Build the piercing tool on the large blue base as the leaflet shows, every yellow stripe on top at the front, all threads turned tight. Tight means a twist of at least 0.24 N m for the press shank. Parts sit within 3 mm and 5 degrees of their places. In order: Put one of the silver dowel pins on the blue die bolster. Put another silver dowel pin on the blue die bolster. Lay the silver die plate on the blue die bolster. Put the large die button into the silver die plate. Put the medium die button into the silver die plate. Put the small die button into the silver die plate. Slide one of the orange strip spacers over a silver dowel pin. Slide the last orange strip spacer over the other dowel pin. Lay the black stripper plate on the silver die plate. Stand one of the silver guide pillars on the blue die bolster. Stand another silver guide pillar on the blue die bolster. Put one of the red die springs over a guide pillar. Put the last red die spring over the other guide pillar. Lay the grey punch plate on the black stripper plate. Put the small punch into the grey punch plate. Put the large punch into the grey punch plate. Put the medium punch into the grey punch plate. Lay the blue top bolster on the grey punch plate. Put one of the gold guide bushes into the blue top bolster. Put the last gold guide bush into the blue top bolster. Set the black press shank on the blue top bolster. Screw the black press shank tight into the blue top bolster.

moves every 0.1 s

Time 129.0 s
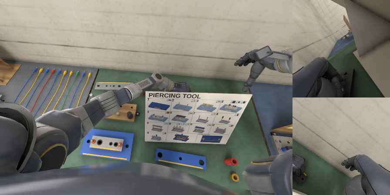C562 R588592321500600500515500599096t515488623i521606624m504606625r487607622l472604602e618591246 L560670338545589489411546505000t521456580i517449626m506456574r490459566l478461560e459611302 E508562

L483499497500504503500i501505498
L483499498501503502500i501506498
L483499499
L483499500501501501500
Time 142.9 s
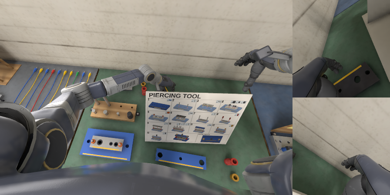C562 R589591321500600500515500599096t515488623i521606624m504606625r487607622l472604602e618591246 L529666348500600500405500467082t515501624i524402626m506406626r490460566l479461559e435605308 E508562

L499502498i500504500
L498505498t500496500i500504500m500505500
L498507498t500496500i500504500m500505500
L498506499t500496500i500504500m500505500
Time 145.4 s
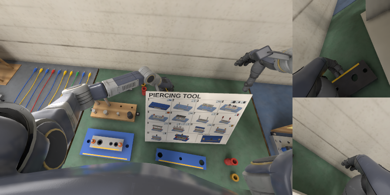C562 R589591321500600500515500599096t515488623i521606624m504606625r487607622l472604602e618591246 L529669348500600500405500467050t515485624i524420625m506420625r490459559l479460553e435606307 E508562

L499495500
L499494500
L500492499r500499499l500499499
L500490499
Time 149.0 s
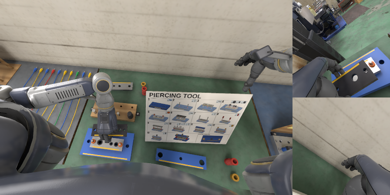C562 R589591321500600500515500599096t515488623i521606624m504606625r487607622l472604602e618591246 L457643283500600500504500600050t515485624i524421625m506420625r490458556l478459551e390584290 E508562

L482507469500510501500e491493489
L487510475499506500500e493498488
L492513483499503500500e496501492
L495513491
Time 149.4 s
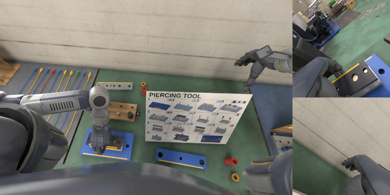C562 R589591321500600500515500599096t515488623i521606624m504606625r487607622l472604602e619591247 L451649274500600499513500599050t515485624i524421625m506420625r490458556l478459551e387582285 E508562

L498510497
L500505498
hold
hold
hold
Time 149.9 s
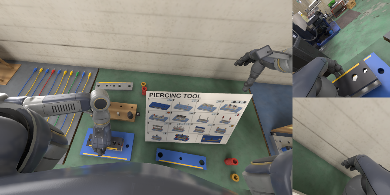C562 R589591321500600500515500599096t515488623i521606624m504606625r487607622l472604602e619591247 L451651273500600499513501599050t515485624i524421625m506420625r490458556l478459551e387583284 E508562

hold
hold
Lt504468492i498518497m500517496r499499499
hold
hold
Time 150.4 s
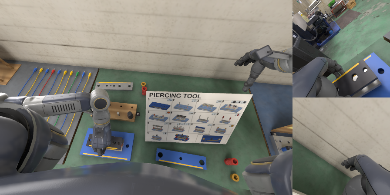C562 R589591321500600500515500599096t515488623i521606624m504606625r487607622l472604602e619591247 L451651273500600499513501599050t516486625i524421625m507421625r489457556l478458551e387583284 E508562

L500500499
L500502499501500499500
L500503499
L500503499t501468492i498517497m500516495
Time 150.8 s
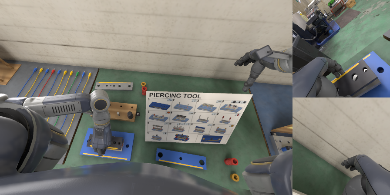C562 R589591321500600500515500599096t515488623i521606624m504606625r487607622l472604602e619591247 L451653274501600500513500599050t517486625i524421625m507421625r489457556l478458551e387583284 E508562

L500503499
L500502499
hold
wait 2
L500497498
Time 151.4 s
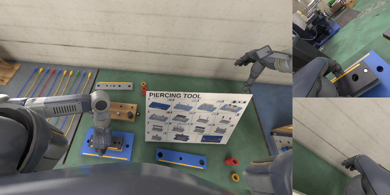C562 R589591321500600500515500599096t515488623i521606624m504606625r487607622l472604602e619591247 L451654274501600500513500599050t516486625i523421625m507421625r489457556l478458551e387584284 E508562

L500496498500501500500
hold
L500497498
L500498498
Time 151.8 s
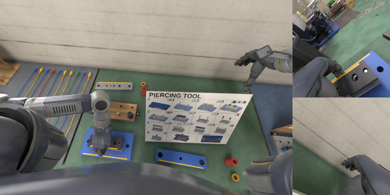C562 R589591321500600500515500599096t515488623i521606624m504606625r487607622l472604602e619591247 L451654273501600500514500599050t516486625i523421625m507421625r489457556l478458551e387584284 E508562

L500499499
L500500499t500468492
L500500499
hold
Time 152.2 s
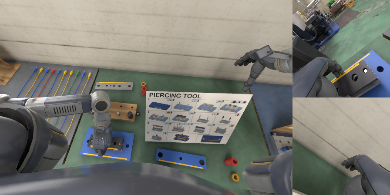C562 R589591321500600500515500599096t515488623i521606624m504606625r487607622l472604602e619591247 L451654273501600500513500599050t515486624i523421625m507421625r489457556l478458551e387584284 E508562

hold
hold
L500501499500500499500
L500504499
L500504499500499499500
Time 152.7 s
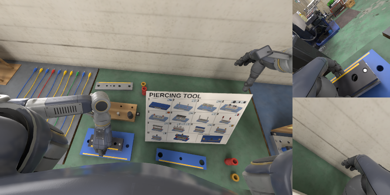C562 R589591321500600500515500599096t515488623i521606624m504606625r487607622l472604602e619591247 L451656273502600500513500599050t515486624i523421625m507421625r489457556l478458551e387584284 E508562

L500502499
L500500499
L500499499
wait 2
L500500499t501483497i500509499m499508498
Lt501500500i500501500m500501500
L500499499t500501500i500498500m500499500
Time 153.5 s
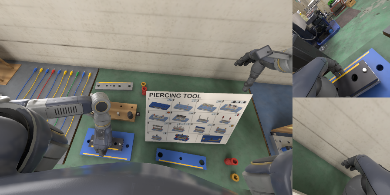C562 R589591321500600500515500599096t515488623i521606624m504606625r487607622l472604602e619591247 L451657273502600499513500599052t515487624i524421625m507420625r489457556l478458551e387585283 E508562

L500497499t500502500i499497500m500497500
L500493499t500503500i500496500m500496500
L499488499t500508500i500493500m500492500r500501502l500501502
L499479499500500501500t500509500i500492500m500493500r501503503l500501504
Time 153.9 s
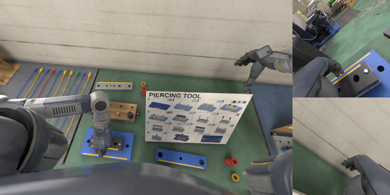C562 R589591321500600500515500599096t515488623i521606624m504606625r487607622l472604602e618591247 L451654273502600500513500599061t515491624i523416625m507415625r489458556l478459552e386584283 E508562

L500472499500500502500t500505500i500495500r500502506l500501503
L500477499r500501504l501501505
L500485499501500501500
L500493499r500500502l501501504
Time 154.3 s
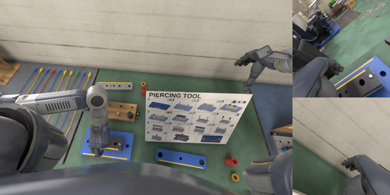C562 R589591321500600500515500599096t515488623i521606624m504606625r487607622l472604602e618591247 L451644273500600500513500599071t515496624i523411625m507411625r490460562l478460557e386580284 E508562

L500498499t500499500r500500502
Lr500500502
Lr500500502
Lr500500502 B499500500
B491500500
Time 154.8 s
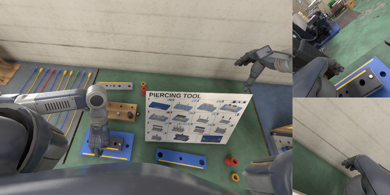C562 R589591321500600500515500599096t515488623i521606624m504606625r487607622l472604602e618591247 L451644273500600500513500599070t515496624i523411625m507411625r490460565l479461559e386580284 E508562

B476500500
B461500500
B452500500
B452500500
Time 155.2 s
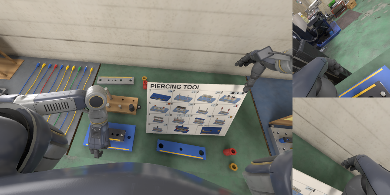C562 R588591320500600500515500599096t515488623i521606624m504606625r487607622l472604602e618591244 L451644272500600500513500599070t515496624i523411625m507411625r490460566l479461559e385580283 E508562

B459500500
B473500501
hold
hold
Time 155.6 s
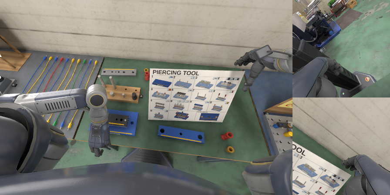C561 R589591323500600501515499599096t515488623i521606624m504606625r487607622l472604602e619591250 L451644275500600501513499599070t515496624i523411625m507411625r490460566l479461559e386581288 E508562

hold
hold
hold
hold
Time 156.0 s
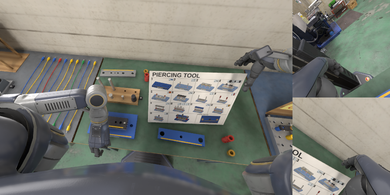C562 R589591321500600499515501599096t515488623i521606624m504606625r487607622l472604602e618591246 L451644273500600500513500599070t515496624i523411625m507411625r490460566l479461559e386580284 E508562

hold
hold
L500500502
hold
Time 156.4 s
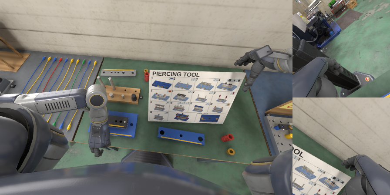C562 R589591321500600500515500599096t515488623i521606624m504606625r487607622l472604602e618591247 L451644273500600500513500599070t515496624i523411625m507411625r490460566l479461559e386580285 E508562

L499499500t500495500i500505500m499505500
L499498505t500488500i500512500m499512500
L500496515500498500500i500512500m500512500
L500493529500493500500t500499500i501500500m500501500
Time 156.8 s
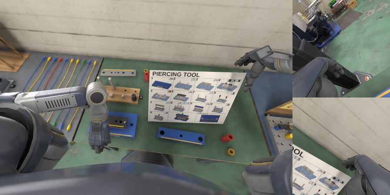C562 R589591321500600500515500599096t515488623i521606624m504606625r487607622l472604602e619591247 L451643277500600500512500599051t515486625i523421625m506421625r490460566l479461559e386580286 E508562

L499490540500487500500t501492499i500504499m500504499r500500499l500500499
L498488548500477500500t500498500i500503500m500503500r500500501l501500500
L498487552501468500500t500496500i500505500
L498486554501463500500t500494499i500503500m500503500r500499500e497497496
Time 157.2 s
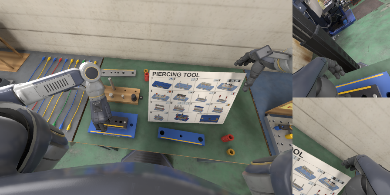C562 R589591321500600500515500599096t515488623i521606624m504606625r487607622l472604602e618591246 L451638297500600500478500598044t515483624i523424625m506424625r490460566l479461559e385579285 E508562

L499485555500460500500t501481497i499509499m500508498r500500497l500500498e499496500
L499485557500459500500t500496500i500503500m500503500r500500499l499500500e500498502
L499486557501459500500t499506501i500498501m500498501r500500501l500500501e501499503
L499486556501459500500i501495501e501498504
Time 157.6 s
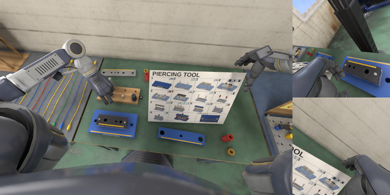C562 R589591321500600500515500599096t515488623i521606624m504606625r487607622l472604602e619591247 L451631323500600499426500567033t515475624i523428625m506428625r490460565l478461559e385577286 E508562

L499486555501461500500e502497506
L499488553501467500500t500502500e505496512
L499493548501474500500e507496515
L500503538501484501500
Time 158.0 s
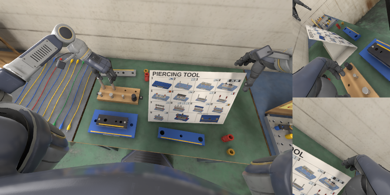C562 R589591321500600500515500599096t515488623i521606624m504606625r487607622l472604602e619591247 L451626346501600499403501523042t515481624i524425626m506425625r490460566l479461560e387576290 E508562

L500511528501492501500
L500514514501496500500
L500513503
hold
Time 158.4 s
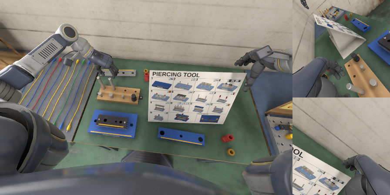C562 R589591321500600500515500599096t515488623i521606624m504606625r487607622l472604602e618591246 L451631354500600500401501515042t515481624i524425626m506425625r490460566l479461560e390578293 E508562

L500502498
hold
hold
L501504499t500495500i500506500m500505500
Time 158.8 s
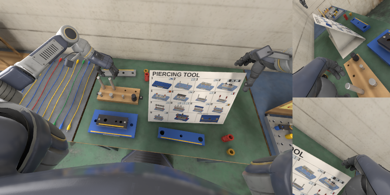C562 R589591321500600500515500599096t515488623i521606624m504606625r487607622l472604602e619591247 L451632354500600500401500515042t515481624i524425626m506425625r490460566l479461560e390579293 E508562

L501510498
L500515498t500495500i500506500m500506500e502503501
L499517498t500496500i500507500m500506500e503504502
L500515498t500496500i500506500m500505500e504507502
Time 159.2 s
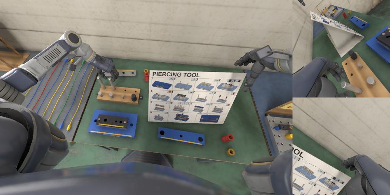C562 R589591321500600500515500599096t515488623i521606624m504606625r487607622l472604602e618591246 L451638354500600500401500515029t515476624i524432626m506432626r490460566l479461560e391581293 E508562

L500510499t500496500i500507500m500506500
L500505499t500496500i500507500m500506500
Lt500496500i500507500m500506500
Lt500496500i500507499m500506499
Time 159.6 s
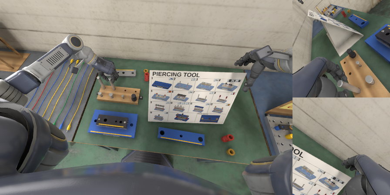C562 R589591321500600500515500599096t515488623i521606624m504606625r487607622l472604602e618591246 L451641354500600500401500515016t515471624i524441626m506439626r490460566l479461560e392582293 E508562

Lt500496500i500507500m500506500
Lt500495500i500506500m500505500
Lt501500500i499501499m500505500
Lt501495499i499504498m500502499
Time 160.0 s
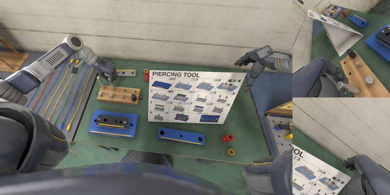C562 R589591321500600500515500599096t515488623i521606624m504606625r487607622l472604602e619591246 L451641354500600500401500515010t515470625i525446626m506444626r490460566l479461560e392582293 E508562

Lt501488496i498506497m500504497r500500498l500500498
Lt502481494i498509497m499506496r500500497
Lt502481494i497509497l501500497
Li497510496m499508496r500500497l501499497
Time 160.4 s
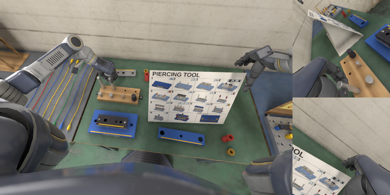C562 R589591321500600500515500599096t515488623i521606624m504606625r487607622l472604602e619591246 L451641354500600500401500515007t515467624i524446626m506444625r490460564l479461558e392582293 E508562

Lm500508496r500500497
L500498499r500500497l500500498
L500494499r500500497l500500498
L500488499
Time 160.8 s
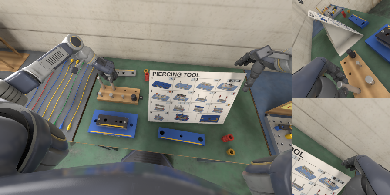C562 R589591321500600500515500599096t515488623i521606624m504606625r487607622l472604602e619591246 L451641354500600500401500515007t514468624i524447626m506445625r490460560l479460555e392582293 E508562

L499480499r500499497l500499498
L500472498
L503464493i498509497r500499498l500499498e494483501
L508459485e492480499
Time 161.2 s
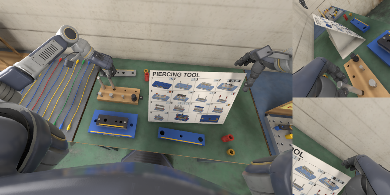C562 R589591321500600500515500599096t515488623i521606624m504606625r487607622l472604602e619591246 L452629352500600500401500515007t514467624i524446626m506445625r490459557l478459552e390577293 E508562

L514462472e490484492
L520469460i498510496r499499499l500499499e489490486
L524479452e490496483
L527487449499500500500e492498485
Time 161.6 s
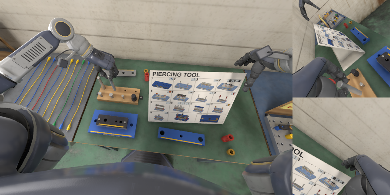C562 R589591321500600500515500599096t515488623i521606624m504606625r487607622l472604602e619591246 L459616337500600501401500515007t515467624i525447626m506444625r490458556l478458551e384572286 E508562

L527494447e494500486
L527500447e495502487
L527505448e497505489
L526511449e500506493
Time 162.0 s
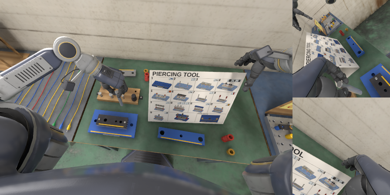C562 R589591321500600500515500599096t515488623i521606624m504606625r487607622l472604602e619591247 L471616314500600500401500515007t515467624i525448626m506444625r490458556l478458551e382573280 E508562

L523521455500501500500
L519528462
L512529475
L506526487
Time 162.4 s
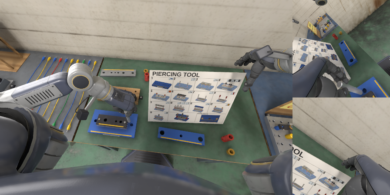C562 R589591321500600500515500599096t515488623i521606624m504606625r487607622l472604602e618591247 L479627298499600500401499516007t515467624i525448626m506444625r490458556l478458551e382579278 E508562

L502520495
L500513498
L500506499
hold
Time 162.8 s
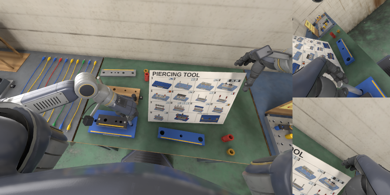C562 R589591321500600500515500599096t515488623i521606624m504606625r487607622l472604602e619591247 L480634297499600500401500516007t515467624i525448626m506444625r490458556l478458551e383582277 E508562

hold
L500501499499500499500
L501503499
L501504499499500499500
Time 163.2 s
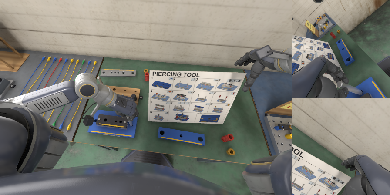C562 R589591321500600500515500599096t515488623i521606624m504606625r487607622l472604602e618591247 L480635297500600499401501516007t515467624i525448626m506444625r490458556l478458551e383583276 E508562

L500505499
L500505499
L500503499
hold
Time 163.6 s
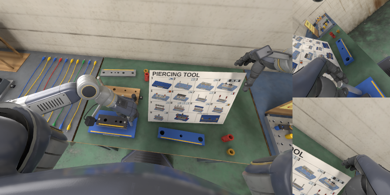C562 R589591321500600500515500599096t515488623i521606624m504606625r487607622l472604602e618591247 L481637297501600498401501516007t515467624i525448626m506444625r490458556l478458551e384584276 E508562

hold
hold
L499502499
L499505499
L500506499
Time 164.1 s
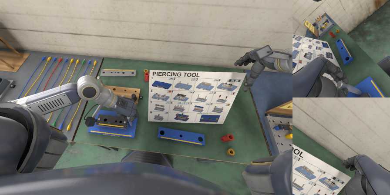C562 R589591321500600500515500599096t515488623i521606624m504606625r487607622l472604602e618591247 L480638297501600498401501516007t515467624i525448626m506444625r490458556l478458551e384584275 E508562

L500506499
L500505499
L500504499
hold
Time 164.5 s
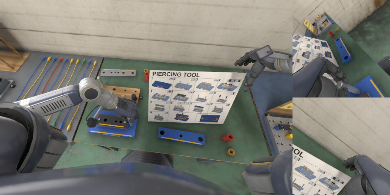C562 R589591321500600500515500599096t515488623i521606624m504606625r487607622l472604602e618591247 L481641297501600498401501516007t515467624i525448626m506445625r490458556l478458551e384585275 E508562

hold
Lt502487496i497506498m500506497r500499500
L499499499t501495499i499502499m500502499
Lt500501500i500499500m500499500r500501500
L500497499t500502500i501498500m500498500r500501500
L500491499t500503500i500497500m500497500
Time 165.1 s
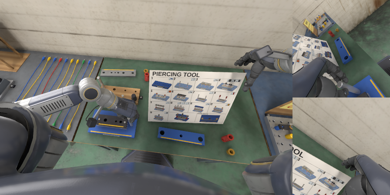C562 R589591321500600500515500599096t515488623i521606624m504606625r487607622l472604602e618591247 L481641297501600498401501516011t514469625i525446626m506443625r490458556l478458551e384585275 E508562

L499484499t500504500i500496500m500496500
L498475501t500511500i500485500m500488500r500500503l501502502e496487506
L495469505500499500500t500513500i500480500m500484500r500501504l500501503
L484473518500498500500t501508500i499485500r500501508l501502506
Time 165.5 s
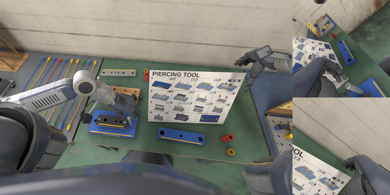C562 R589591321500600500515500599096t515488623i521606624m504606625r487607622l472604602e618591247 L480631298501600498401501515032t514479625i525432626m506431625r490459559l478459553e382580277 E508562

L473480533500497500500r500501506l500501503
L464488544500495500500l501502503
L460495549500493500500r500500502l501501503
L459498550501492501500r500500502e498495499
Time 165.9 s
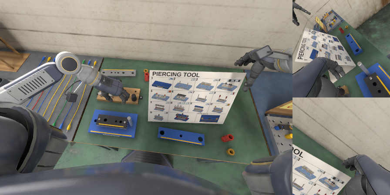C562 R589591321500600500515500599096t515488623i521606624m504606625r487607622l472604602e618591247 L466625316501600498400501508042t515482625i524425626m506425625r490460565l479461557e380577273 E508562

L459498550501492501500e499494504
L459498550501492501500e501494509
L459499549501492501500l500500501e503495514
L461501548501492501500e504496516
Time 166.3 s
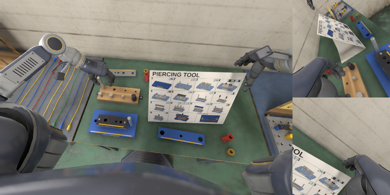C562 R589591321500600500515500599096t515488623i521606624m504606625r487607622l472604602e618591247 L448624339501600500400501495042t515482625i524425626m506425625r490460566l479461559e381575276 E508562

L464504545501494501500e506498519
L472510534501496501500e507500518
L482516521
L491517510
